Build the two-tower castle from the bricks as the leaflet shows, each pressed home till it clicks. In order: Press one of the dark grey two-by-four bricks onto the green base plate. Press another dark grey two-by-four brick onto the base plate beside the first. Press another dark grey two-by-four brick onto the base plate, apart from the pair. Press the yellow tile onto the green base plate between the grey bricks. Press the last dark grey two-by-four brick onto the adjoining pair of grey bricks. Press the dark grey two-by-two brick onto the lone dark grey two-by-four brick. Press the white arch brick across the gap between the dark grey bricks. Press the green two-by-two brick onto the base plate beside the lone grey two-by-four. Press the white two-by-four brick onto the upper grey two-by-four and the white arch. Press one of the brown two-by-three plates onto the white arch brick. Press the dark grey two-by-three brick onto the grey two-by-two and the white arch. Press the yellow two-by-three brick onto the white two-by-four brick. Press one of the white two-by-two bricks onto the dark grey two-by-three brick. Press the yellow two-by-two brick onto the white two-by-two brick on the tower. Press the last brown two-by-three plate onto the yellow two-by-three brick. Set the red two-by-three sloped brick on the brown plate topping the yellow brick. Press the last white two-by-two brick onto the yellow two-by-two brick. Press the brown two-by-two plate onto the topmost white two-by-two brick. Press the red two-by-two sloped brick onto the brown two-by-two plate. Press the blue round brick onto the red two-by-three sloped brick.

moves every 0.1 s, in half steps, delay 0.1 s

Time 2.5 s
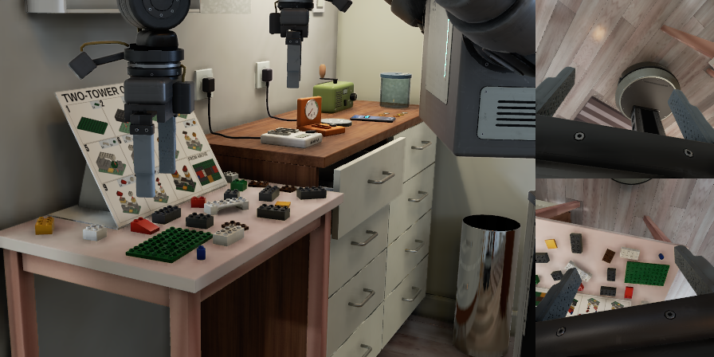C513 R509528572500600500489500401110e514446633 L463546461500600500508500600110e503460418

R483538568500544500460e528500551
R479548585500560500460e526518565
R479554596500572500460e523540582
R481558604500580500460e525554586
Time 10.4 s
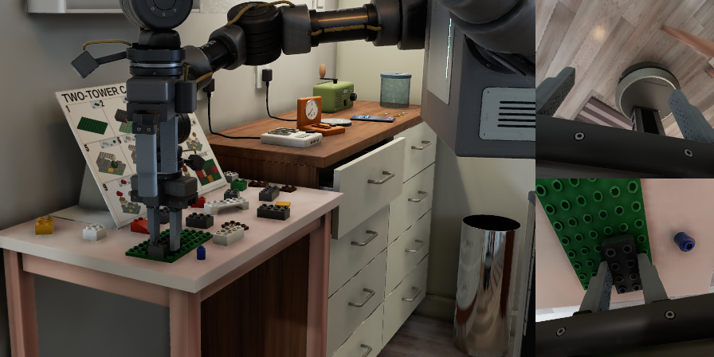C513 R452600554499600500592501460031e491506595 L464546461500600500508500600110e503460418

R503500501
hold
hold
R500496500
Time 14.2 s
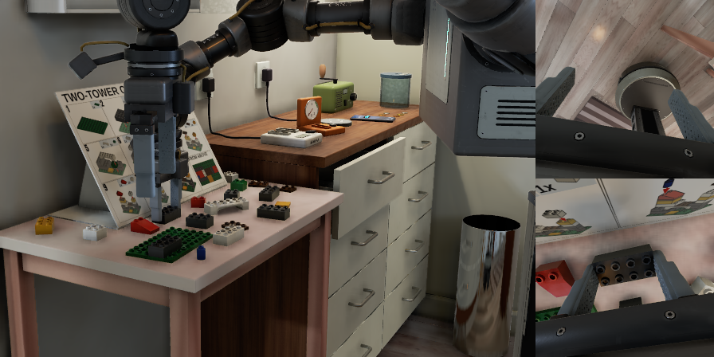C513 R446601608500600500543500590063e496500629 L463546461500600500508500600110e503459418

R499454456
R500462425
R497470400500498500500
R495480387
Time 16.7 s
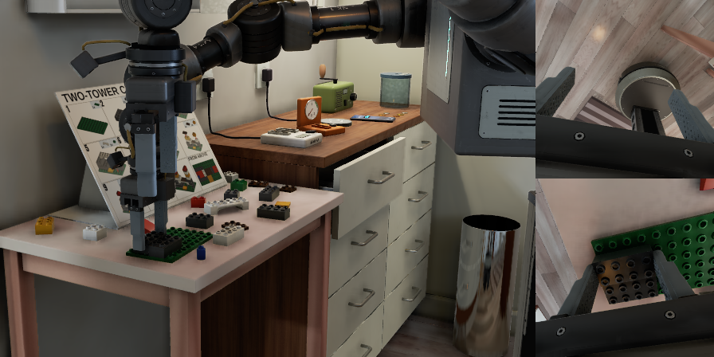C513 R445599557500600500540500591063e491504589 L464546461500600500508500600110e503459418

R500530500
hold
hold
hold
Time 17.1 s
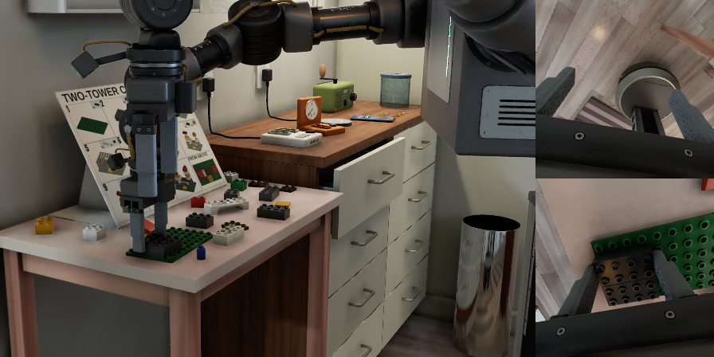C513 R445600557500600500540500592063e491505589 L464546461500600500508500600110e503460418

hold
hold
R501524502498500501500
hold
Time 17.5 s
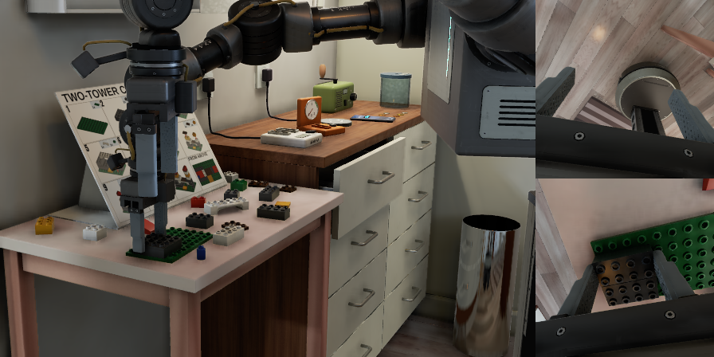C513 R445600557500600500540500592063e491505589 L464546461500600500508500600110e503460418

R499518503
R501506502
R500502500500500500511
R498500501
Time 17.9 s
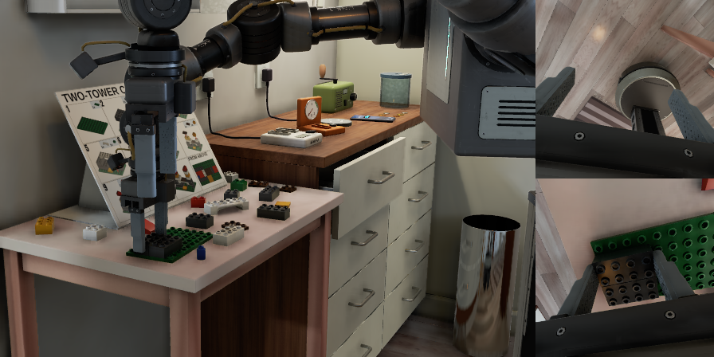C513 R445600557500600501540500592063e491504589 L463546461500600500508500600110e503460418

hold
hold
hold
hold
R501488502
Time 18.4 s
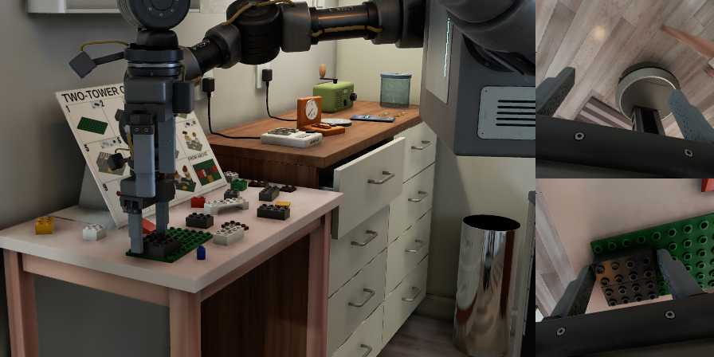C513 R445600557500600500540500592074e491505589 L463546461500600500508500600110e503459418

R503468501500498500500
R509448514500490500500e495450531
R521436534500478500500
R534438562500468500475
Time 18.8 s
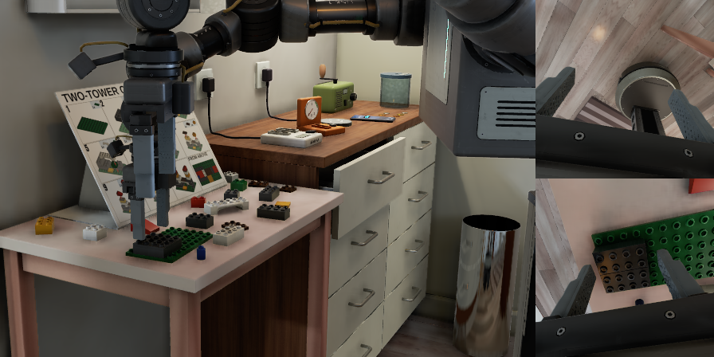C513 R447590560500600501533500595074e490495596 L463546461500600500508500600110e503460418

R546450582499460498500
R553466594499456498500
R557478597499454498500
R558488599500452500500
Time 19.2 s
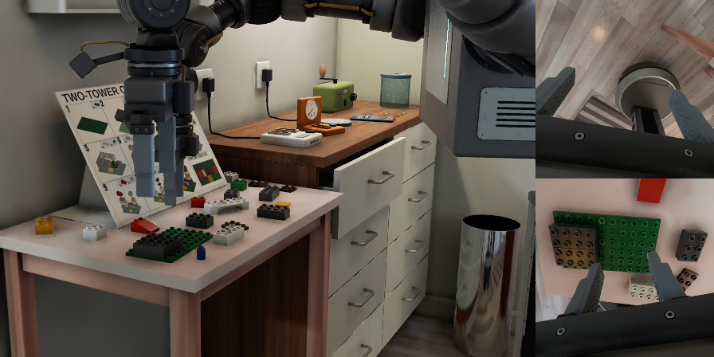C513 R457582579500600500503500600049e494485620 L463546461500600500508500600110e503460418

R559496601500450500500
R559500601499450498500e541474591
R557502601501450497500e545480590
R559504601502450499500e551488589
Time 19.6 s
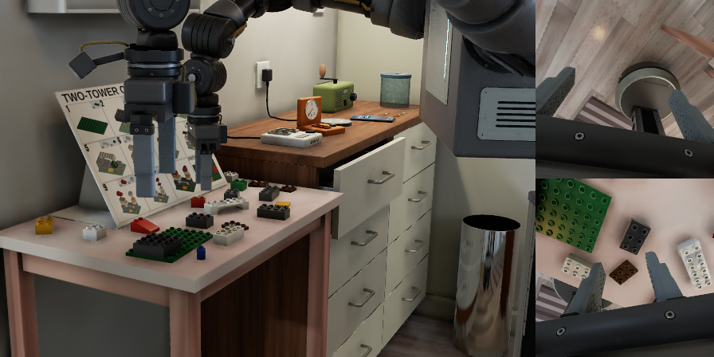C513 R469581600500600500466500594049e503480641 L463546461500600500508500600110e503460418

R560508602500448500500e559508596
R558508599500448500500e565516595
R556508600500450500500e570526591
R556508600502452499500e575520584
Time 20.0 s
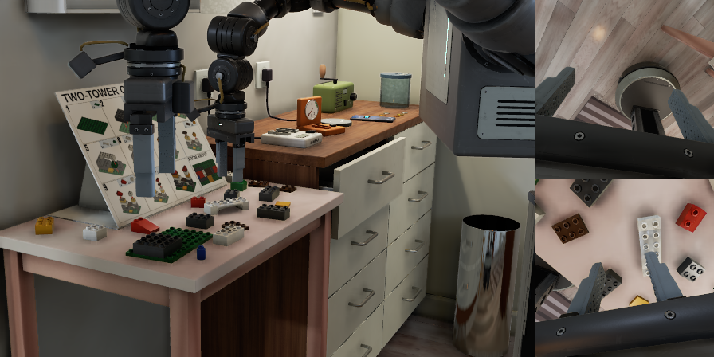C513 R482583621499600500434500575049e516483661 L463546461500600500508500600110e503459418

R560508602502452499500e586522583
R559510601500452500500e589526575
R556516600500454500500
R551524589502460499500
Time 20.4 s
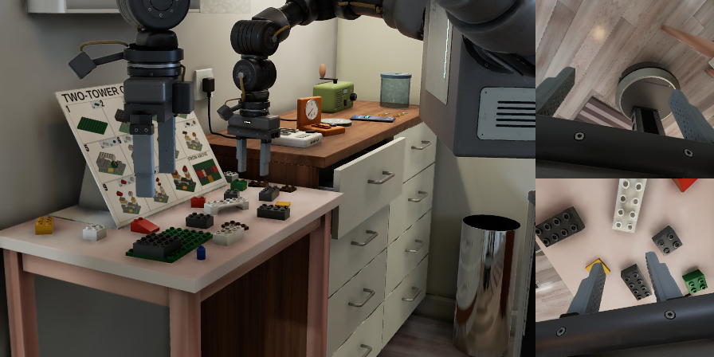C513 R494585642499600500413499549049e535487677 L463546461500600500508500600110e503459418

R542534575502466499500e565536540
R528536551501474497500
R516536528500484500500
R504526509500492500500
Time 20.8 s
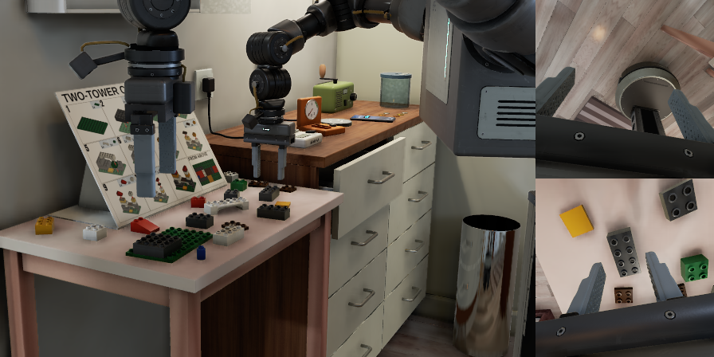C513 R500593654500600500405500531049e545493683 L463546461500600500508500600110e503460418

hold
hold
hold
hold
R499516498
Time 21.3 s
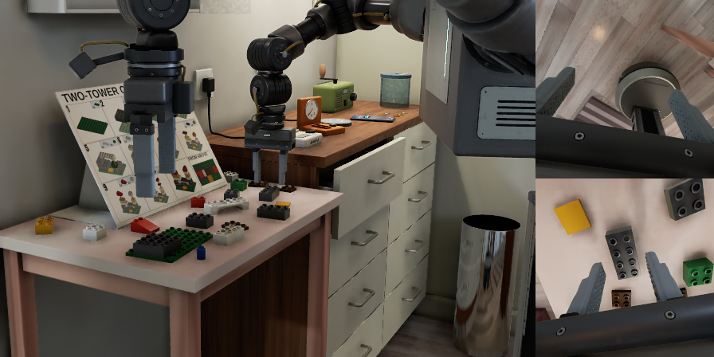C513 R501594654500600500405500530049e544494683 L463546461500600500508500600110e503460418

R499530498
R501532497
R499526498501500502460
R500516500501500502460
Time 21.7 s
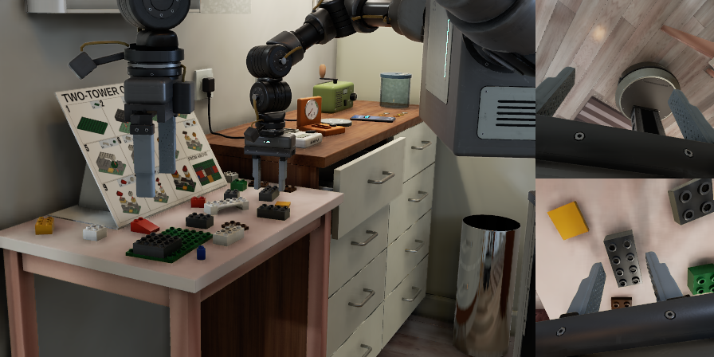C513 R500599654500600500405500530049e543497682 L463546461500600500508500600110e503460418

R502508499500500500460
R500502500500500500466
hold
hold
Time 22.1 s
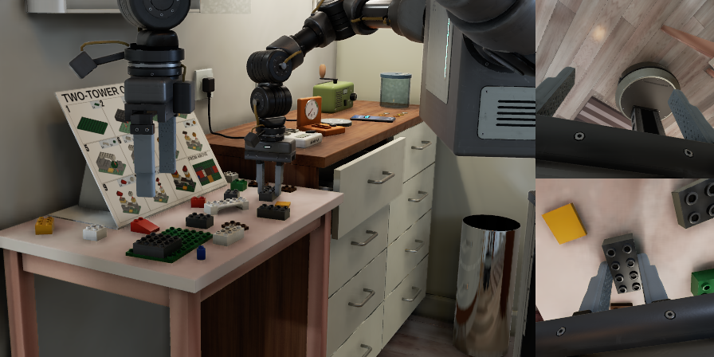C513 R500601654500600500405499530031e542497682 L463546461500600500508500600110e503460418

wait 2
R498482496
R494462487
R479456461500502500500
R464462433
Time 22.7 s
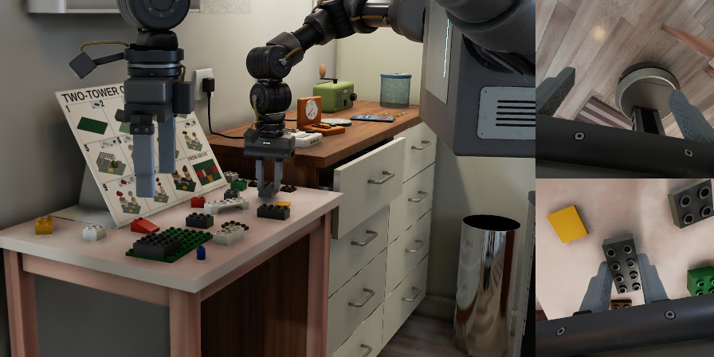C513 R499596652499600500405499530031e541495681 L463546461500600500508500600110e503460418

R452476412499504498500
R445486402
R445492398500504500500
R446494400500504500500
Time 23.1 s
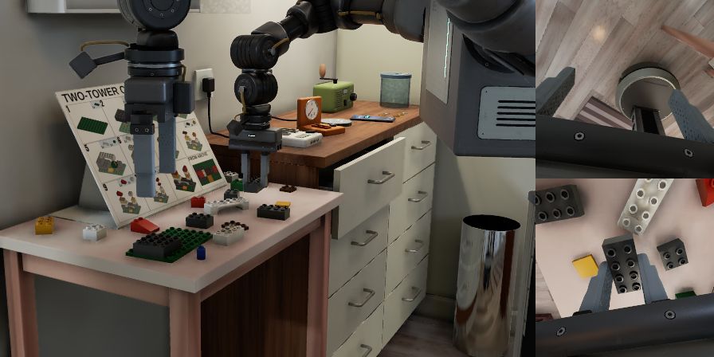C513 R488591631500600500406500533031e524493670 L463546461500600500508500600110e503460418

R445494398498504501500
R445494398500504500500
R445494398501504502500
R443494399501504502500
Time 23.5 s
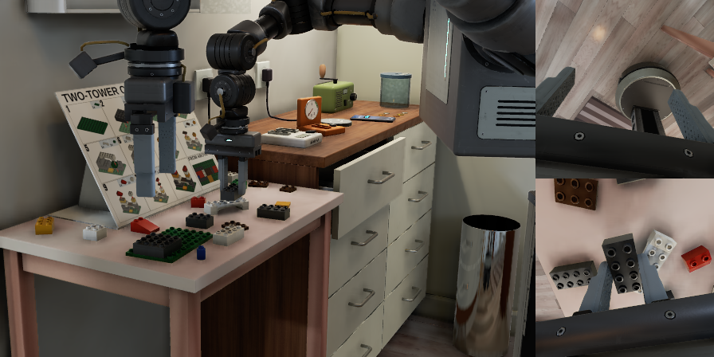C513 R478590612500600500406500535031e508494653 L463546461500600500508500600110e503460418

R443496399498504501500e443498408
R447498403498504501500
R450502409501504502500
R455508419500504500500
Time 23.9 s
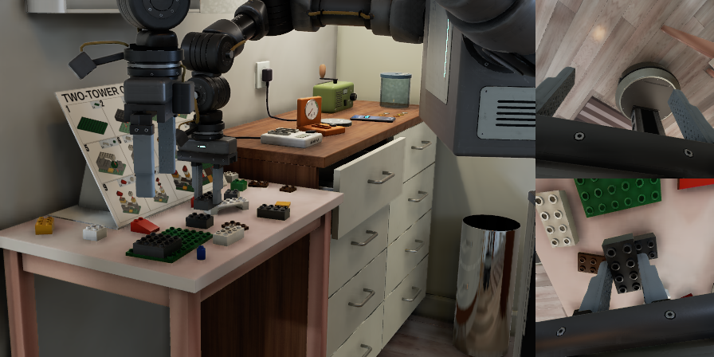C513 R466590591500600500408500538031e497495632 L463546461500600500508500600110e503460418

R466516437
R473522453
R484526472
R492526488501502502500
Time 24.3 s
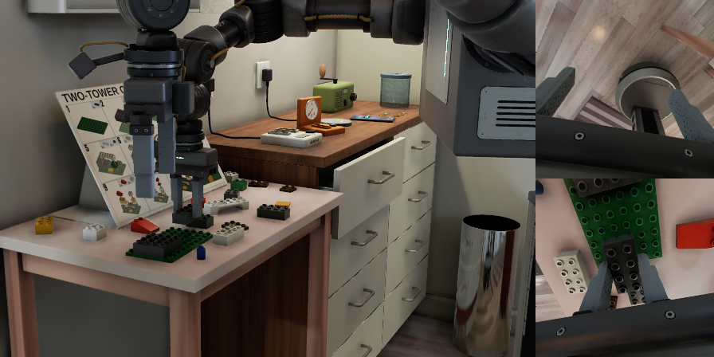C513 R459593578500600500408500540031e493499620 L463546461500600500508500600110e503460418

R498520496
R500512500
hold
hold
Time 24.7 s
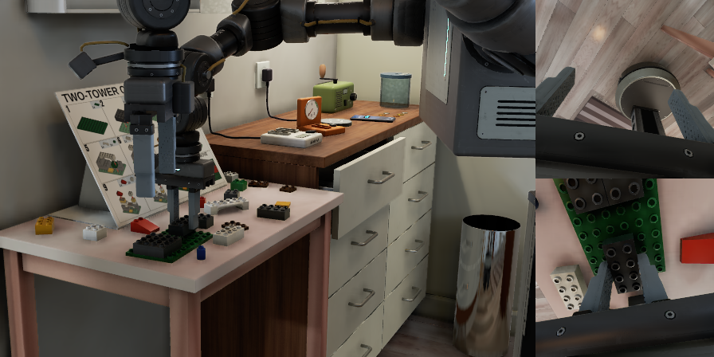C513 R458597577500600501408500540031e493501619 L463546461500600500508500600110e503460418

R501500502
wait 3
R498506501500498500500
R499514503
R501518502
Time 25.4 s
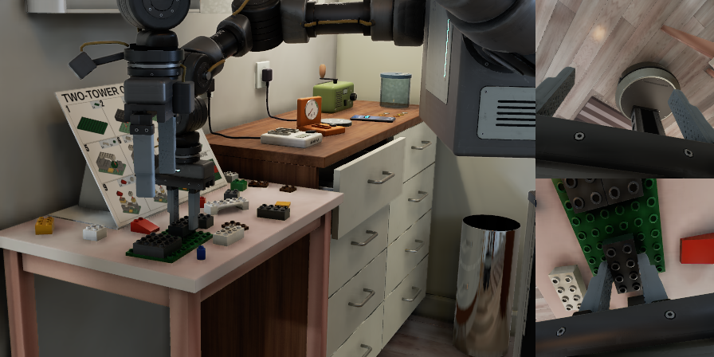C513 R458598577500600501408500540031e493502619 L463546461500600500508500600110e503460418

R502518499
R502524499
R502530499
hold
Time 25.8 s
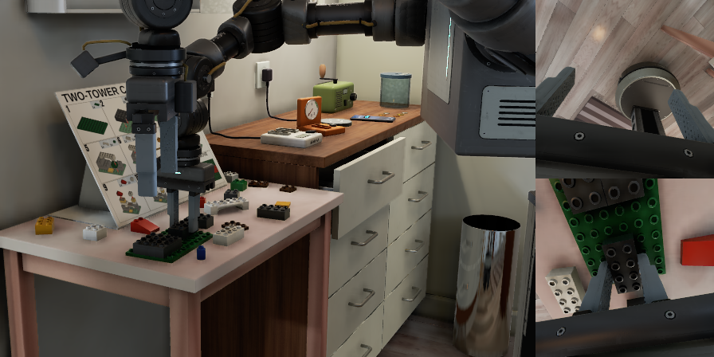C513 R458599578499600501408499540031e493502619 L464546461500600500508500600110e503460418

hold
hold
R502514499
R502504499499500498510
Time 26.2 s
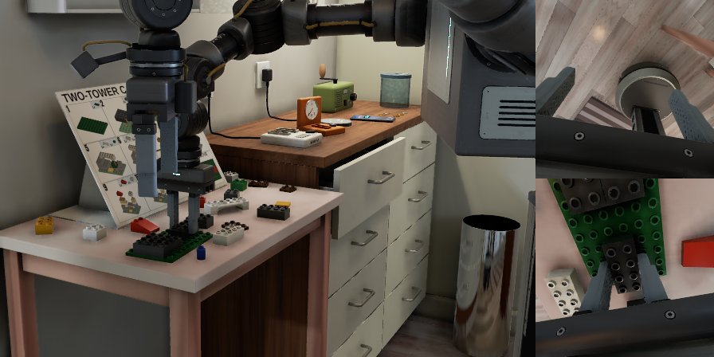C513 R458599577499600501408499540031e493502619 L463546461500600500508500600110e503460418

R502502499
hold
R502498499
R501494502
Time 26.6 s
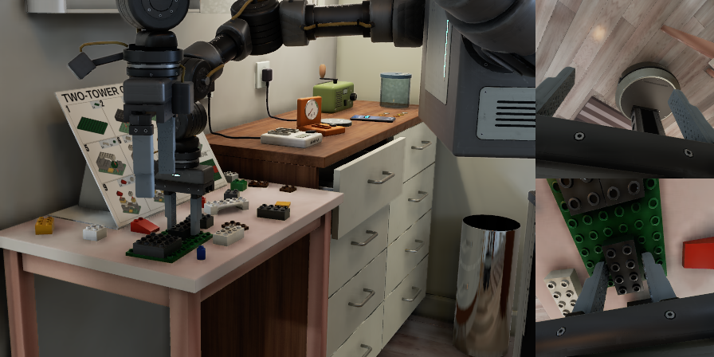C513 R458600577500600500408500540041e493502619 L463546461500600500508500600110e503460418

R502478504500502500500
R506464513500506500500
R518460538498518501500
R532468567500532500508
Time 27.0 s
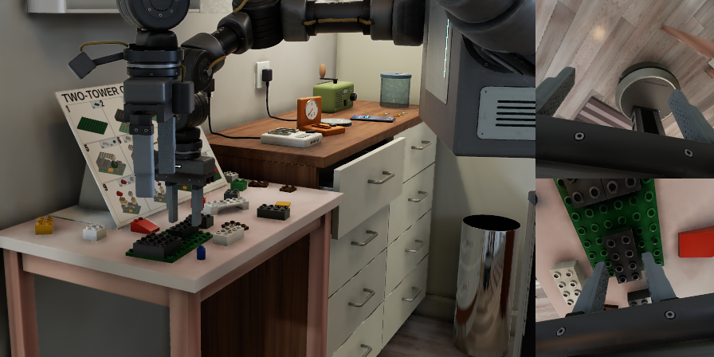C513 R460594581500600500411500545041e494499624 L463547461500600500508500600110e503460418

R542480589500544500500
R547490599500552500500
R554498600499556498500
R559500596499558498500e556500595 Le500500500
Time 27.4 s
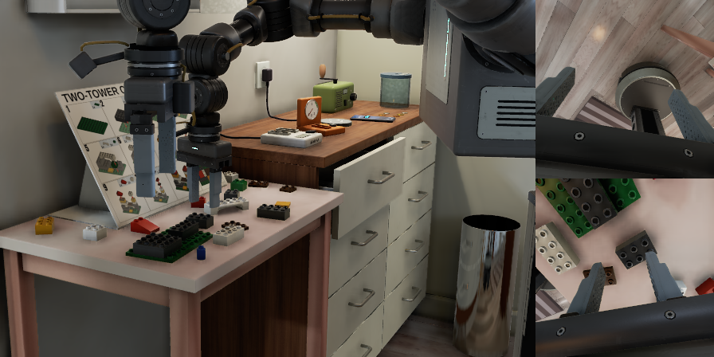C513 R470591601500600500432500574049e503498645 L463546461500600500508500600110e503460418

R563500590500560500500
R569500585500560500500
R578502580499560498500
R583502576499560498500
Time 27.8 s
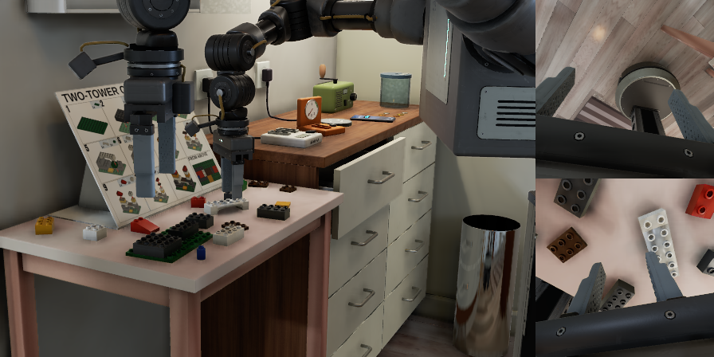C513 R484591619500600500470500595049e518499664 L463546461500600500508500600110e503460418

R586502570500556500500
R588502564502552499500
R580506557501546497500
R566512546499536498500
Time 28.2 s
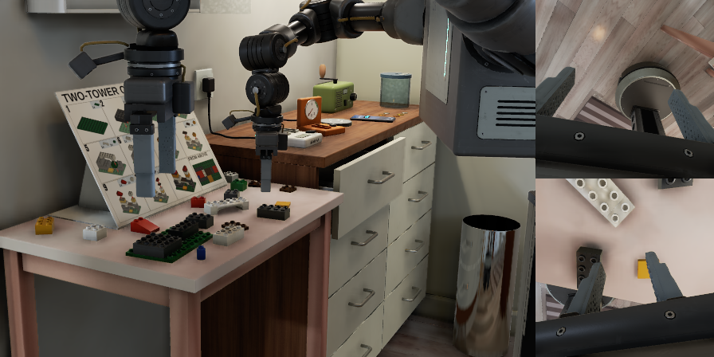C513 R502591633500600500509500600049e535500678 L463546461500600500508500600110e503460418

R542520529500522500500
R521524517500512500500e517506508
R507516506500506500500
R500504500500502500500
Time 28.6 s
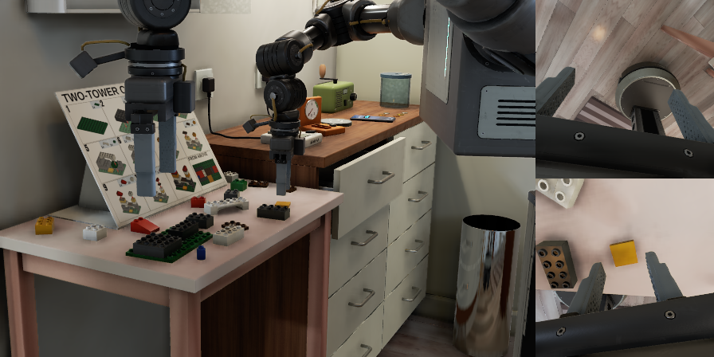C513 R508595637500600500520500598049e541501681 L463546461500600500508500600110e503459418

hold
R500500500
R500502500
R500516500
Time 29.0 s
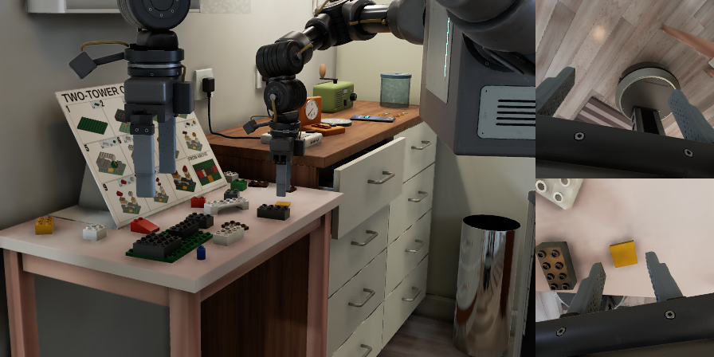C513 R508596637500600500520500598049e541502681 L463546461500600500508500600110e503459418

R499528498
R499532498
R499526498
R499516498
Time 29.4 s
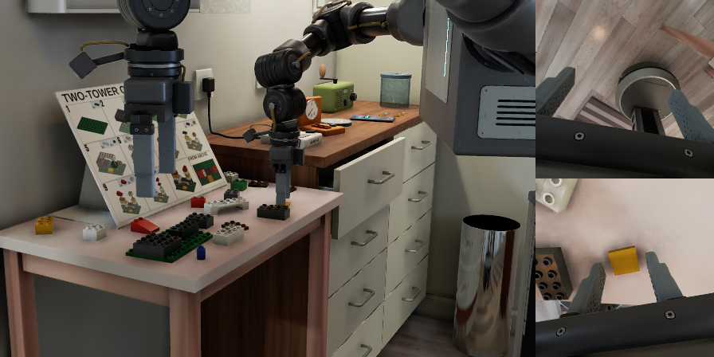C513 R508602637500600500520500598049e540505680 L463546461500600500508500600110e503459418

R500508500
hold
hold
R500500500500500500460
R500500500500500500460
R500500500500500500460
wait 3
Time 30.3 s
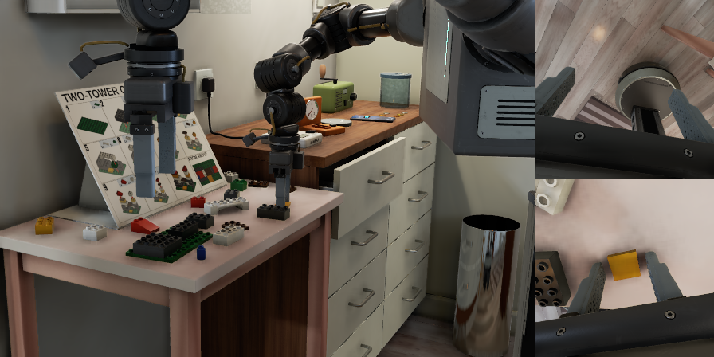C513 R508603637500600500520500598049e540505680 L463546461500600500508500600110e503459418

hold
R500500500500500500463
hold
hold
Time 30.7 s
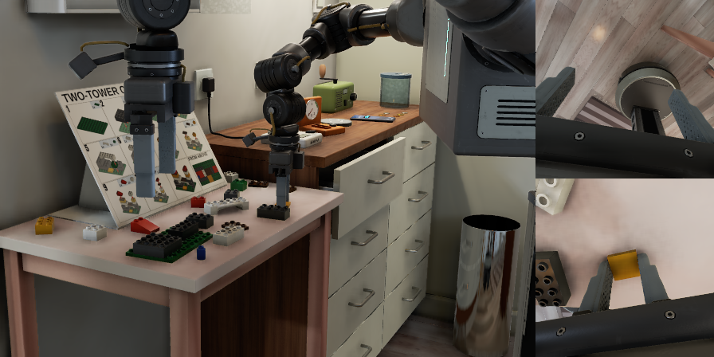C513 R508603637500600500520500598031e540505680 L463546461500600500508500600110e503459418

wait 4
R499478494
R495458485500494500500
R486452456500482500500
R476460425502470499500e429476458
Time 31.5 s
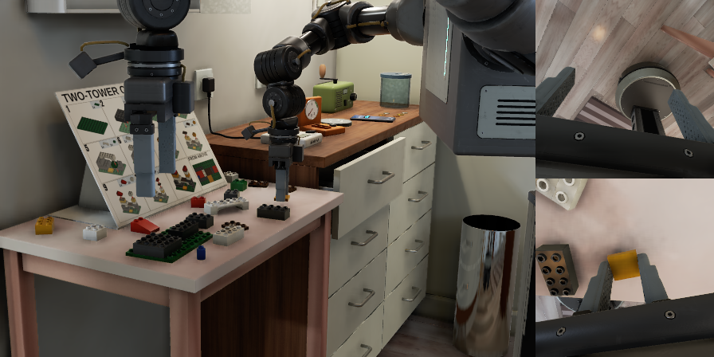C513 R506595630500600499512501599031e537503679 L463546461500600500508500600110e503459418

R464470402502460499500e402468434
R460480393500452500500e396470421
R456484388499448498500e403480411
R453488392500448500500e412488402
